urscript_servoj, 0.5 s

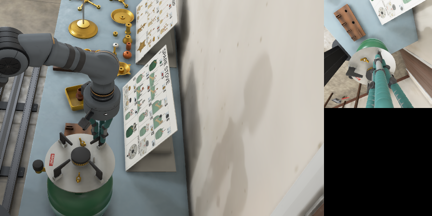R joints 39 -53 28 91 -20 72 -110, 558 1 314, 1 0 -100, 97 25 1, 10. Torso joints 832. Camera 568 -783 1391, 13 64 -76, 99 -3 15
servoj([0.6736, -0.9336, 0.4810, 1.5809, -0.3529, 1.2619, -1.9127])
rq_move(236)
set_torso([0.832])

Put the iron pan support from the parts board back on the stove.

servoj([0.6793, -0.9401, 0.4952, 1.5956, -0.3416, 1.2276, -1.9003])
rq_move(255)
